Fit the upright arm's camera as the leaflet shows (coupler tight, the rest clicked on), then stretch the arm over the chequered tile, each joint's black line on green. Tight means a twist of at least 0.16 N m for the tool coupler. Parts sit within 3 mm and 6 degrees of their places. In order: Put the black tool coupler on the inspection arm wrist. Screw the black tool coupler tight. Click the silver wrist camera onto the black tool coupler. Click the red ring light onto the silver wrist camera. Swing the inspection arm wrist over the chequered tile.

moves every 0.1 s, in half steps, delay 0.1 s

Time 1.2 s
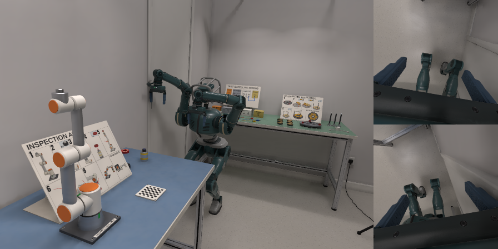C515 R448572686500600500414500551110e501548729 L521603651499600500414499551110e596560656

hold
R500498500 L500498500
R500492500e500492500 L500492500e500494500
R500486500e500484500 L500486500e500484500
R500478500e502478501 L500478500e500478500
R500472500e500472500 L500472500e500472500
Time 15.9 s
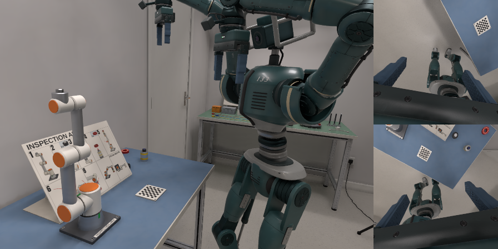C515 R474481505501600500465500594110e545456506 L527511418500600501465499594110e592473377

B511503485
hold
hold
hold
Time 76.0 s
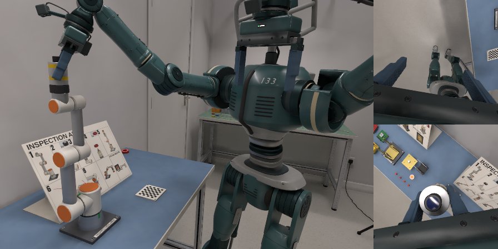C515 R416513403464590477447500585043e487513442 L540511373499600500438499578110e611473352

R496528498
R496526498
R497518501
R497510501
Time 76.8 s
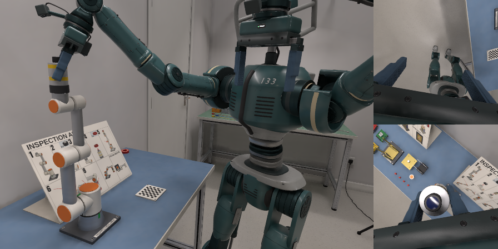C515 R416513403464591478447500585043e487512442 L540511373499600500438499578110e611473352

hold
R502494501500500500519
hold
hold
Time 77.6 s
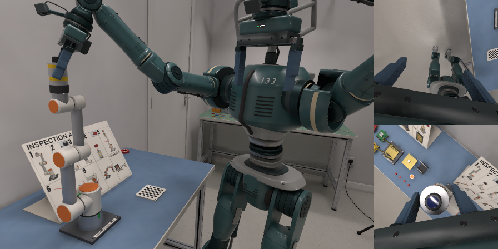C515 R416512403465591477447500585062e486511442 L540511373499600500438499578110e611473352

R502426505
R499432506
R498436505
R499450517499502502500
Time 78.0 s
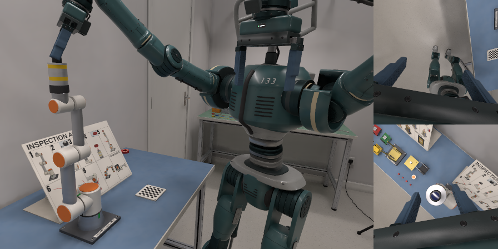C515 R416499404465591478447500585062e485495449 L540511373499600500438499578110e611473352

R500474539499504502500
R499494552500504500500
R499502556500504500500
R500502564500506500503e509534475
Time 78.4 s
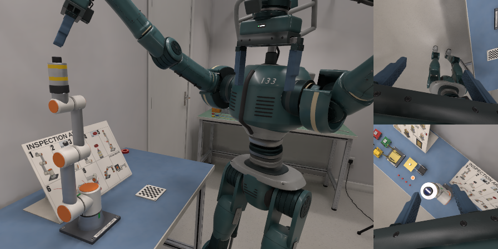C515 R416492411464590478449500586062e484493451 L540511373499600500438499578110e611473352

R500508574502508501500e525522467
R503514582502508501500e530516467
R503530593502508501500e522524470
R501546601501510498500e515532476
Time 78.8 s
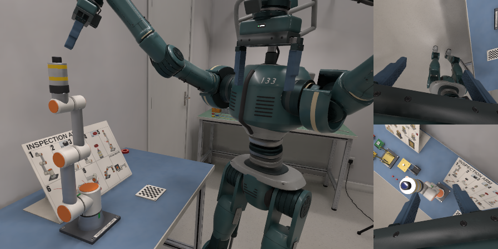C515 R416493426461590479453500588065e487499445 L540511373499600500438499578110e611473352

R503560602501512498500e509544480
R505568598502512501500e503552484
R504572596502512501500
R504572594503510499503
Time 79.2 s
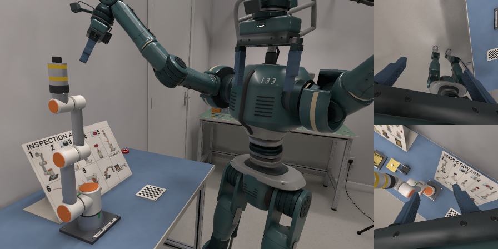C515 R417504447459590482460500592065e490507441 L540511373499600500438499578110e611473352

R504574596503510499500
R504572594502512501500
R504572594502512501500
R505570592500510500500e490526507
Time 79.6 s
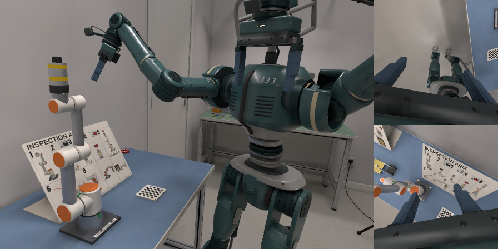C515 R417519467458589486467500594068e486519441 L540511373499600500438499578110e611473352

R503572593500510500500e490518509 Le498502499
R503570591500510500500e485518513
R505570592502512501500e481524518
R505570592502512501500e481512518
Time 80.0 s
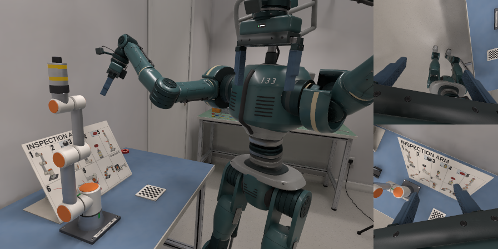C515 R418534486456589488474500597068e483524444 L540511373499600500438499578110e611473351

R505572592500510500500e477510523
R503570593500510500503e467516536
R504572594500510500500
R505570592500512500500
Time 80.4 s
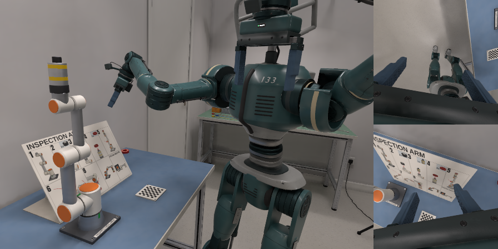C515 R419549506455589492481500598071e478527449 L540511373499600500438499578110e611473351

R503568591501512503500
R503570591501510503500
R505570592499510502500
R504570594500510500500
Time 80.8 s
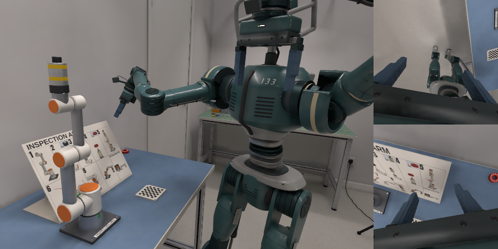C515 R420564526453588496489499599071e471535460 L540511373499600500438499578110e611474352

R505570592500512500500
R505570592501512503500
R503570591501510503500
R503570591500510500503e484522571
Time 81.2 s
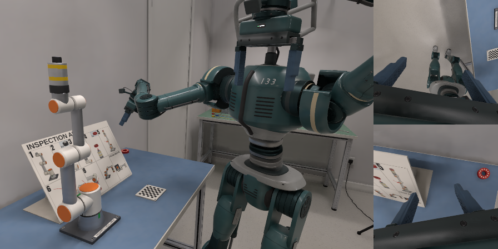C515 R421578545452588499497500600071e465542474 L540511373499600500438499578110e611474352

R505570592500510500500
R505570592501510503500
R503570591501512503500
R502572590502512501504
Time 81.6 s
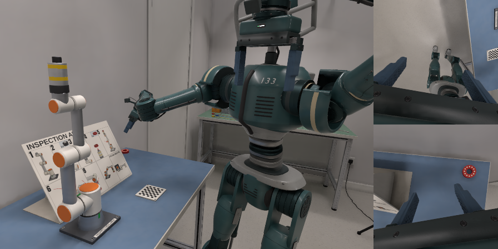C515 R422593565452588502504500600071e463547490 L540511373499600500438499578110e611474351

R497576586500512500500
R490582581499512502500
R481586568501512503500
R472590553502510501500e519522565
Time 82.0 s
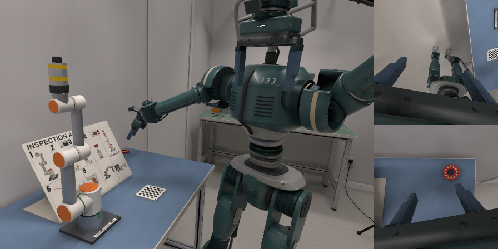C515 R421610583451587506513500599075e464554507 L540511373499600500438499578110e611474351

R469578535502508501500
R470560517500508500500
R482534505
R494514499
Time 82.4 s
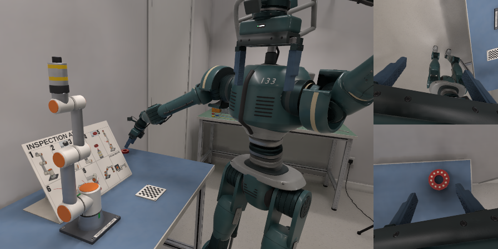C515 R415626592451587509519500598075e468558519 L540511373499600500438499578110e611474351

R498502499502500501500
hold
R498502499
R485514509
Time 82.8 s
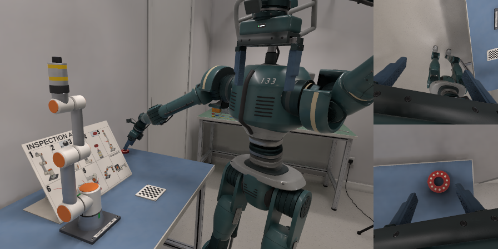C515 R414627592451587510520500598075e469559520 L540511373499600500438499578110e611474351

R470528519500500500493
R467538520
R477542512
R489530504
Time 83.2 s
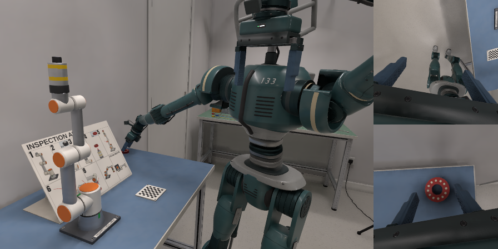C515 R410633595451587510520500598068e472560528 L540511373499600500438499578110e611474351

hold
hold
R501500498500500500470
hold
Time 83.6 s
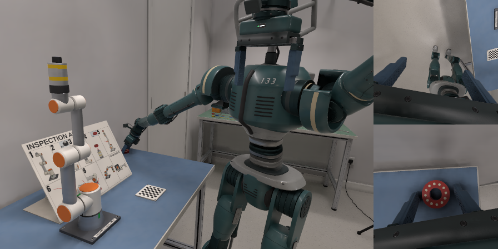C515 R408636596451587510520500598068e475560533 L540511373499600500438499578110e611474351

R500500500
hold
hold
hold
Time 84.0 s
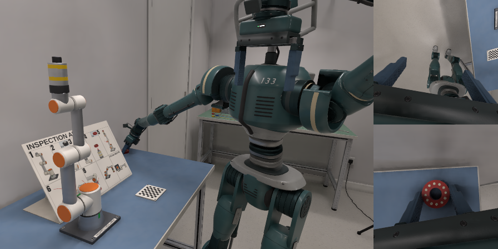C515 R408636595451587510520500598051e475560532 L540511373499600500438499578110e611474351

hold
hold
R505470498500496500500
R511436494500492500500
R516410483500488500500e458466442
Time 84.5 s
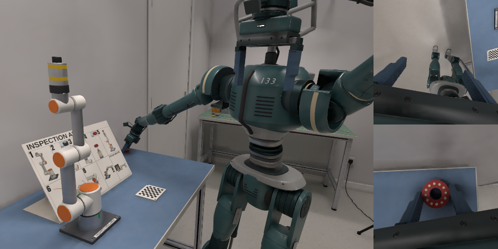C515 R409632595451587509518500598051e474560531 L540511373499600500438499578110e611474352

R517398472500486500500
R518396460498486499500
R519402447498486499500
R518410434500486500500
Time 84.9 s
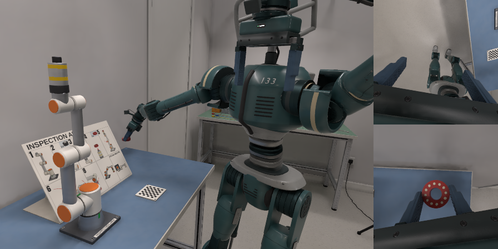C515 R413611589450587505509500600051e465553518 L540511373499600500438499578110e611473352

R518414425500484500500e481470424
R518418420498484499500
R519420419498486499500
R517424418498486499500
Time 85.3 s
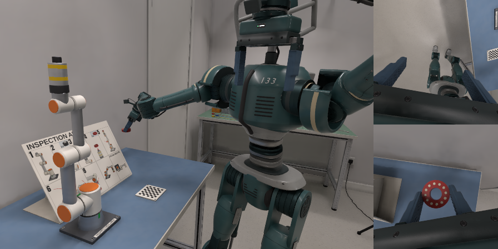C515 R417593573450587500499500600051e461547502 L540511373499600500438499578110e611473352

R517422418498486499500
R517422418498486499500
R518422416500486500500e504466436
R516422415500486500500e503436429
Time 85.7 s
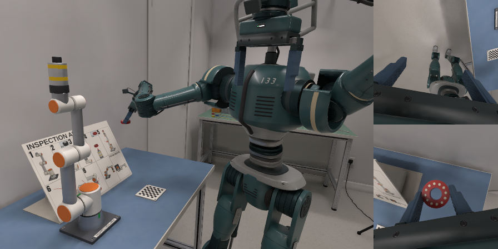C515 R420577556450587495489500599051e461543488 L540511373499600500438499578110e611473351

R514422414498484499500e505408425
R512424413498484499500e514392425
R511424415501486498500e525394428 Le501502498
R508424412501486498500e536414428
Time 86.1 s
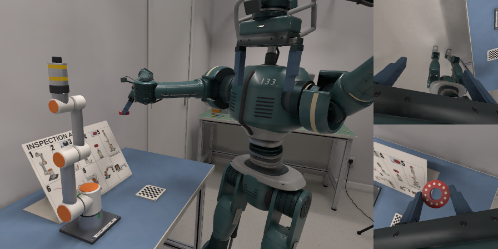C515 R423560538451586489479500598051e463526473 L540511373499600500438499578110e611474352

R507426411501486498500e544420434
R503428409500484500500e548434440
R500428410500484500500
R497430409498486499500
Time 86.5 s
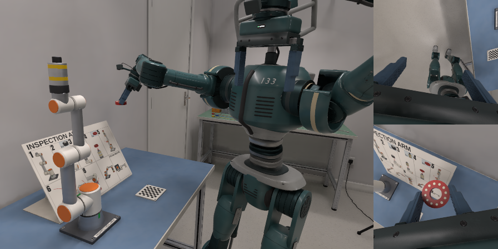C515 R425545519452586485469499595051e472509458 L540511373499600500438499578110e611474351

R493434407498486499500
R489436406500486500500
R488438405500486500500
R483440405500486500500
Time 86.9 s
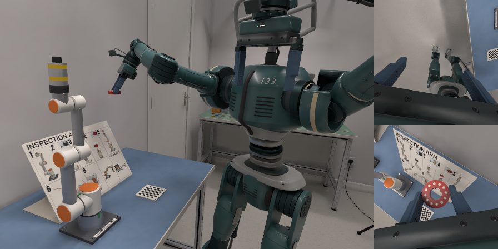C515 R423531499455587480459500591051e482504448 L540511373499600500438499578110e611474351

R479442403500486500500
R475446404499486502500
R473448403499486502500e528478486
R471450402498486499500
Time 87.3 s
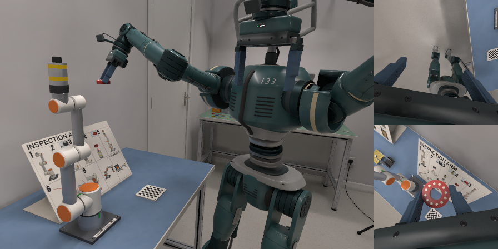C515 R418519479457587476450500587051e489501443 L540511373499600500438499578110e611474351

R472450400500486500500
R472454400499486502500
R473454398499486502500
R476456397497486501500
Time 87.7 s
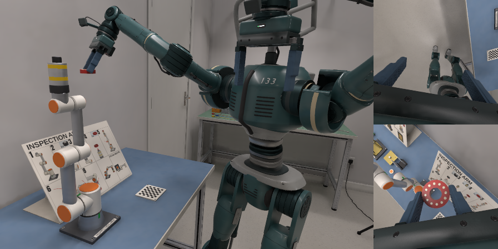C515 R413509458460587471442500581051e493497442 L540511373499600500438499578110e611474351

R478458396497486501500
R481462395499486502500
R483464394499486502500
R488468394497486501500
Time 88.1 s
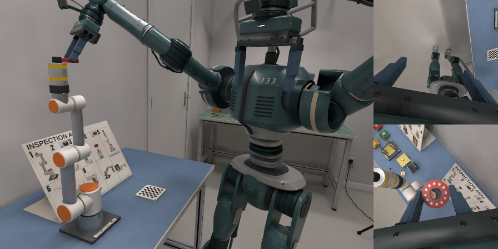C515 R408500435463587468434500575051e492493444 L540511373499600500438499578110e611474351

R490472399497488501500
R493480416499490502500
R496486439497492501500
R498492466497494501500
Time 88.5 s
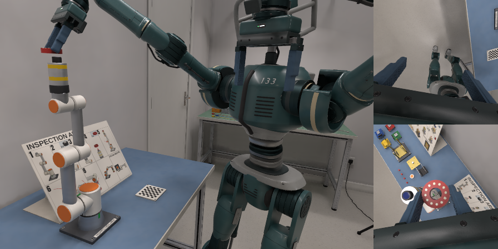C515 R407495416466587465428499569051e488488450 L540511373499600500438499578110e611474351

hold
hold
hold
R518502484
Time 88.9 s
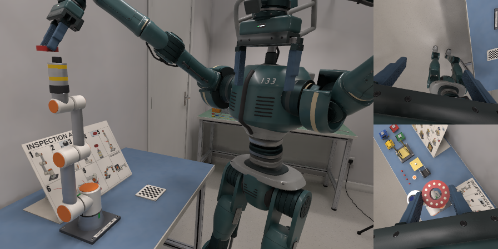C515 R407495413466587463427500568051e486487452 L540511373499600500438499578110e611474351

R538502469e538504464
R548500460e545504459
R544500465e539504467
R528506475
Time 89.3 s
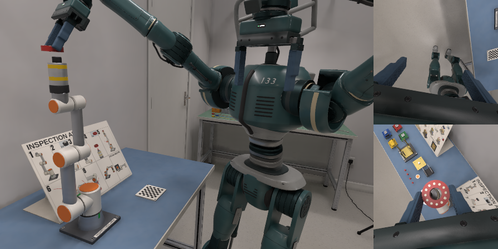C515 R414495407466586463427500568051e492488446 L540511373499600500438499578110e611474351

R515512487
R506514496
R503514499
R500514500
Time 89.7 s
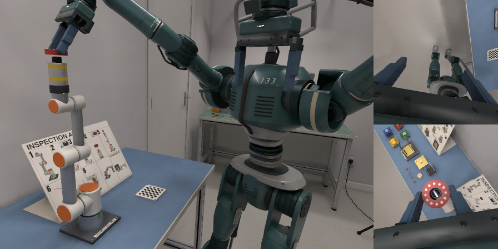C515 R417497404466587463427500568051e497490442 L540511373499600500438499578110e611474351

R500514500
R500510500
hold
R500500500
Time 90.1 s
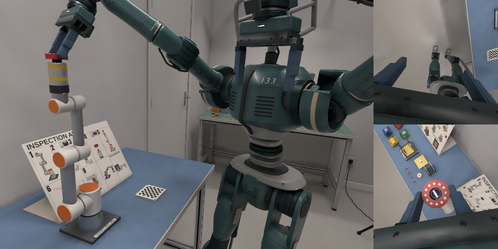C515 R417499404466587463427500568051e498492441 L540511373499600500438499578110e611474351

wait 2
R500508500
R500514500
R500518500e500520491
R498516499e492526492
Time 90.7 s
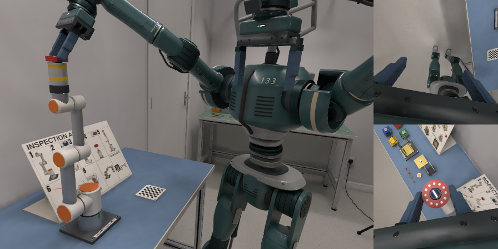C515 R417501404466586463427500568051e498493440 L540511373499600500438499578110e611474351

R498520499e490528493
R497526497e494526493
Re500518496
hold
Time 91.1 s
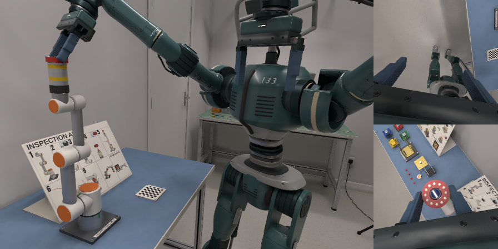C515 R417502404464585462427499568051e497497439 L541511373499600500438499578110e611474351

R498516499
R498508499
R499500502
R499494502
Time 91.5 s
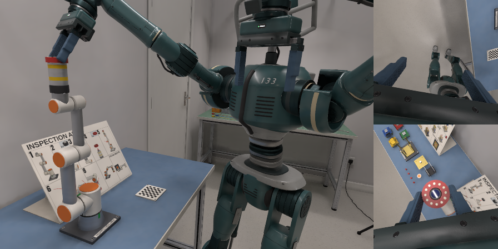C515 R417502404465586463427500568051e497496439 L540511373499600500438499578110e611474351

hold
hold
R499492502500502500519
hold
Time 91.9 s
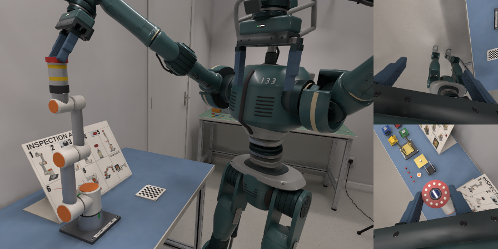C515 R417502404466587463427500568051e496496440 L540511373499600500438499578110e611474351

R502498501500500500500
hold
R503498499
R507470510
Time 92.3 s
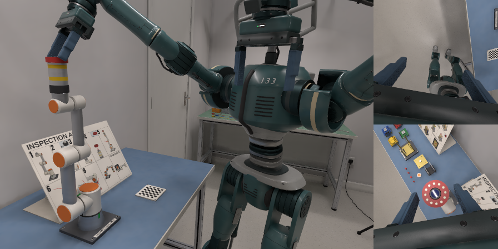C515 R417501404466587463427500568070e496495440 L540511373499600500438499578110e611474351

R514446524503496499500
R517454556508486497500
R517480586514476493500
R512500602517468490500
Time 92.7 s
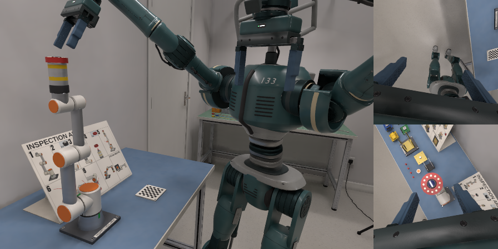C515 R420492412470589465422499563070e495490443 L540511373499600500438499578110e611474351

R509514603520466489500e487482520
R509528598520466489500e502472516
R511538594520466489500e505470513
R508546591520468489500e500480511
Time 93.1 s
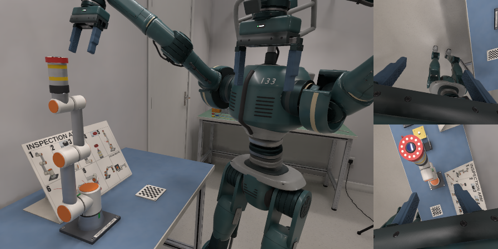C515 R422496433484594471409498542070e493487447 L540511373499600500438499578110e611474351

R505550588520470489500e494492508
R502544571517474492500e490500507
R501532551514480493500e493500506
R501518527e498498504
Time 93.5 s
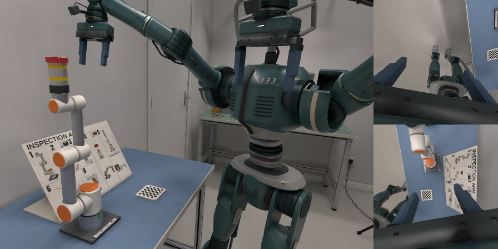C515 R423505450495598481403500523070e492484448 L540511373499600500438499578110e611474351

hold
R502502501
hold
hold
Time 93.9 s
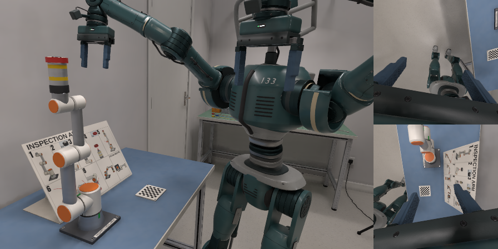C515 R423506452497598483402500520070e492484449 L540511373499600500438499578110e611474351

L500500500500498500500
L497500501502494501500
L496500500504490500500
L493500501509484500500
L491502500511478500500
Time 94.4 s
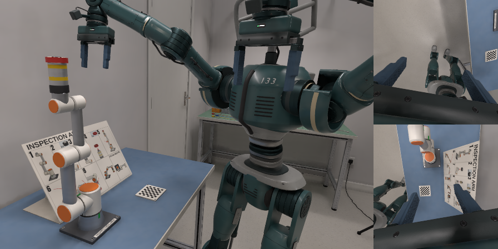C515 R423506452497598483402500521070e492484449 L540511373499600502435498576110e611474351

L489502500513472499500e493512490
L488500501516466498500e490516487
L486500502519460497500e489518486
L483500499519454496500e488518488
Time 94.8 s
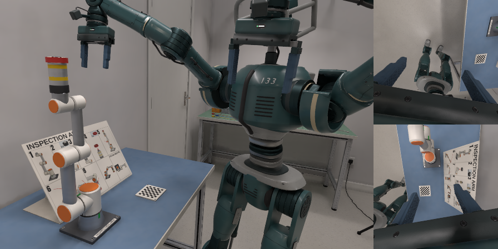C515 R423506452497598483402500521070e492484449 L538511373499599511421492561110e609476350

L481500498523450493500e489520486
L479500497526446490500e487522485
L477500497528442486500e487524485
L475500493530438483500e488528484
